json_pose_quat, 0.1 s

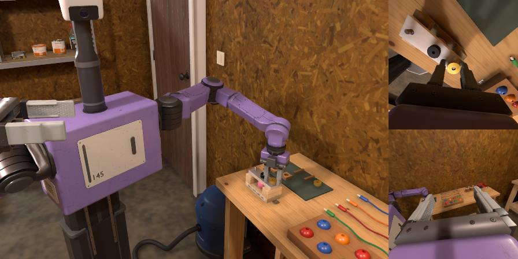R 368 -204 571, 52 85 -7, 86 -52 4, 94. L 335 523 88, 1 0 -100, 97 24 1, 37. Base. Camera 841 -365 757, -66 63 -42, 70 72 -2
{"right": {"position": [0.368, -0.204, 0.571], "rotation": [0.321, -0.629, -0.373, -0.602], "gripper": 0.094}, "left": {"position": [0.335, 0.523, 0.088], "rotation": [0.003, 0.616, 0.788, 0.002], "gripper": 0.037}, "base": [0.000, 0.000, 0.000]}

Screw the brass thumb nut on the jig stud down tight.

{"left": {"position": [0.334, 0.523, 0.088], "rotation": [0.002, 0.334, 0.942, 0.002]}}
